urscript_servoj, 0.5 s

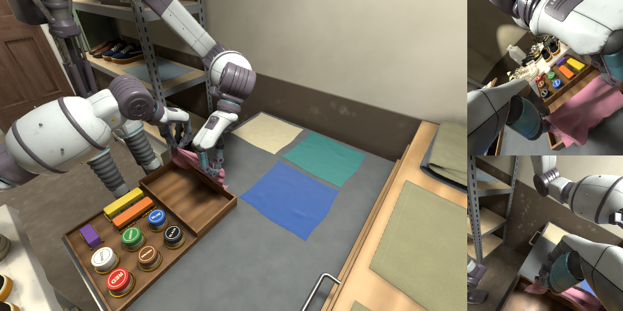R joints 22 37 -50 130 50 -72 -14, 323 19 154, -10 2 -100, 20 98 0, 0, tips 21 48 154, 30 65 155, 6 62 155. L joints 37 31 -48 109 65 -73 -53, 501 -18 149, 15 -3 -99, 21 98 0, 0, tips 20 -49 152, 33 -63 155, 6 -66 153. Torso joints 562. Base. Camera 804 -412 606, -39 66 -64, 87 50 -2
servoj([0.3867, 0.6480, -0.8727, 2.2767, 0.8681, -1.2501, -0.2372]) # right
rq_move(255) # right
set_thumb([0.021, 0.048, 0.154]) # right
set_index([0.030, 0.065, 0.155]) # right
set_middle([0.006, 0.062, 0.155]) # right
servoj([0.6382, 0.5342, -0.8450, 1.9086, 1.1383, -1.2744, -0.9178]) # left
rq_move(255) # left
set_thumb([0.020, -0.049, 0.152]) # left
set_index([0.033, -0.063, 0.155]) # left
set_middle([0.006, -0.066, 0.153]) # left
set_torso([0.562])
set_base([0.000, 0.000, 0.0000])

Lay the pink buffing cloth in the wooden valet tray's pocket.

servoj([0.3733, 0.6750, -0.8641, 2.2820, 0.8827, -1.2340, -0.2483]) # right
set_thumb([0.023, 0.069, 0.146]) # right
set_index([0.029, 0.051, 0.150]) # right
set_middle([0.007, 0.054, 0.151]) # right
servoj([0.6394, 0.5156, -0.8566, 1.9028, 1.1205, -1.2700, -0.9074]) # left
set_thumb([0.024, -0.068, 0.145]) # left
set_index([0.029, -0.047, 0.148]) # left
set_middle([0.007, -0.063, 0.152]) # left
set_base([0.000, 0.000, 0.0001])
